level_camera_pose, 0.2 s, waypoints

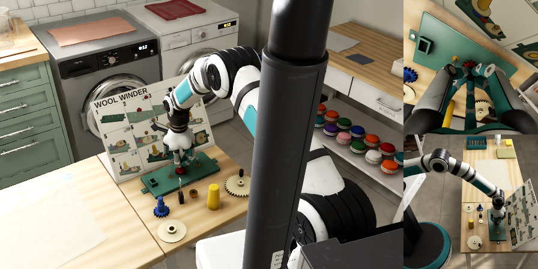R -78 888 1053, -1 100 7, 99 0 16, 15, tips 0 -15 147, 15 -4 146, 9 13 147, -9 12 147, -14 -5 146. Base. Camera 960, 0 59 81, 100 0 0
R481722513499600507599500516015t500500500i500500500m500500500r500500500l500500500 B500500500

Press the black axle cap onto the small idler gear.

R480723513499600507599500516000t500511494i487504492m491487492r510487491l514505492 B500501500
